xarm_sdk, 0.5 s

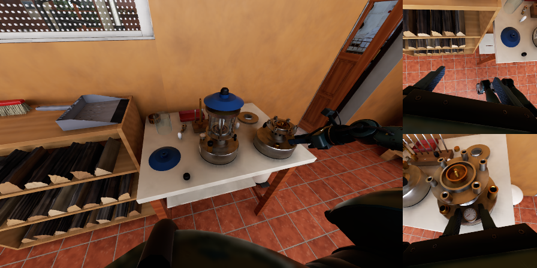R 439 -518 95, 68 22 -70, 31 -95 0, 38. L 320 379 292, 41 -11 -91, -26 -97 0, 110. Base. Camera 112 -20 490, 75 -18 -64, -23 -97 0
right.set_servo_cartesian([438.5, -517.7, 94.5, 179.9, -45.5, 18.1])
right.set_gripper_position(296)
left.set_servo_cartesian([320.3, 379.3, 291.6, -180.0, -24.9, -15.1])
left.set_gripper_position(850)
base.move(0.0, 0.0, 0.0)

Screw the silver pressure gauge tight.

right.set_servo_cartesian([438.0, -517.1, 93.4, 180.0, -45.3, 55.5])
left.set_servo_cartesian([320.2, 379.4, 291.5, -180.0, -24.9, -15.1])
base.move(0.1, 0.1, 0.0)
